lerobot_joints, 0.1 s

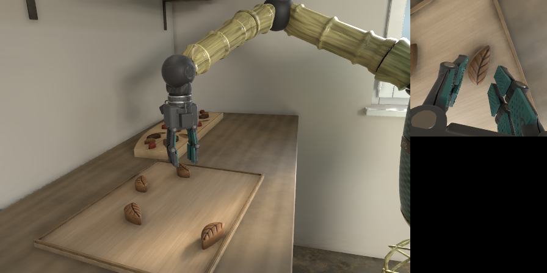R joints 117 23 59 99 114 69 115, 738 4 65, 0 0 -100, -77 -64 0, 43. Torso joints 479. Base. Camera 466 766 362, 25 -92 -29, -97 -26 -2
{"j1.pos": 117.4, "j2.pos": 22.5, "j3.pos": 59.3, "j4.pos": 98.7, "j5.pos": 113.9, "j6.pos": 68.7, "j7.pos": 115.1, "grip.pos": 38, "t1.pos": 478.7, "forward.pos": 0.0, "left.pos": 0.0, "turn_left.pos": 0.0}

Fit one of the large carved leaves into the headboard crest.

{"j1.pos": 116.9, "j2.pos": 22.4, "j3.pos": 59.2, "j4.pos": 98.6, "j5.pos": 113.6, "j6.pos": 68.4, "j7.pos": 114.2, "grip.pos": 38, "t1.pos": 478.7, "forward.pos": 0.0, "left.pos": 0.0, "turn_left.pos": 0.0}
